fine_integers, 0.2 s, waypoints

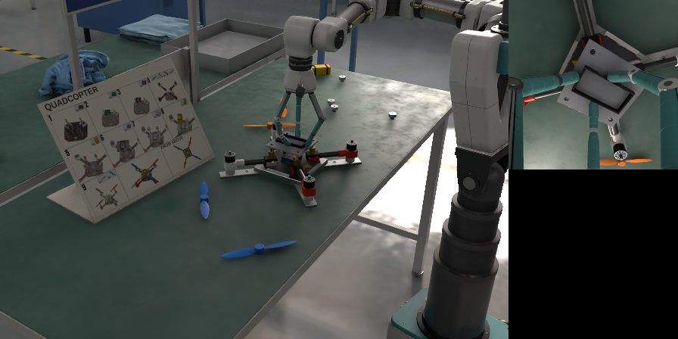R 435 187 94, 0 0 -100, 98 20 0, 45, tips 0 -29 198, 25 15 199, -25 15 199. Base. Camera -512 1300 817, 62 -62 -49, -71 -71 0
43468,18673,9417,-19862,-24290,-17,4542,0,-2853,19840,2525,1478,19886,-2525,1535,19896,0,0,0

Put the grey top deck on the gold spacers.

43468,18673,8817,-20059,-24163,-47,3038,0,-1844,19635,727,645,19389,-662,679,19395,12,31,6
